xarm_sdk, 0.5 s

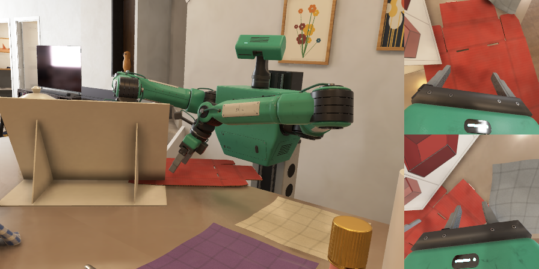R 619 -138 993, 11 3 -99, 27 -96 0, 50. L 490 5 958, 23 -44 -87, -89 -46 0, 100. Base. Camera 1220 814 1286, -70 -68 -20, -70 71 6
right.set_servo_cartesian([618.6, -137.9, 993.2, -179.9, -6.4, 15.7])
right.set_gripper_position(386)
left.set_servo_cartesian([489.7, 5.4, 957.7, -179.9, -29.7, -62.8])
left.set_gripper_position(772)
base.move(0.0, 0.0, 0.0)

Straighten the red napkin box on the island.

right.set_servo_cartesian([610.8, -156.0, 998.2, -179.9, -6.2, 15.6])
left.set_servo_cartesian([483.3, -37.9, 960.7, -179.6, -30.0, -51.2])
base.move(0.2, 0.0, 0.0)
